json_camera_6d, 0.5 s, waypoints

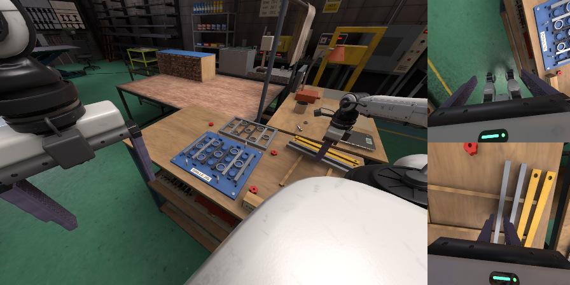R 475 65 643, 0 78 63, 71 -45 55, 27. L -190 100 274, 0 78 63, 73 -43 53, 128. Base. Head -43 39. Camera 1344, 0 -78 -63
{"right": {"position": [0.475, 0.065, 0.643], "rotation": [-0.707, -0.445, 0.550, 0.707, -0.447, 0.548], "gripper": 0.027}, "left": {"position": [-0.190, 0.100, 0.274], "rotation": [-0.684, -0.461, 0.565, 0.729, -0.432, 0.531], "gripper": 0.128}, "base": [0.000, 0.000, 0.000], "head": [-0.754, 0.684]}

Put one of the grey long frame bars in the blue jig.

{"right": {"position": [0.475, 0.061, 0.641], "rotation": [-0.709, -0.444, 0.548, 0.705, -0.448, 0.549], "gripper": 0.000}, "left": {"position": [-0.190, 0.100, 0.274], "rotation": [-0.684, -0.461, 0.565, 0.729, -0.432, 0.531], "gripper": 0.128}, "base": [0.000, 0.000, 0.000], "head": [-0.754, 0.684]}
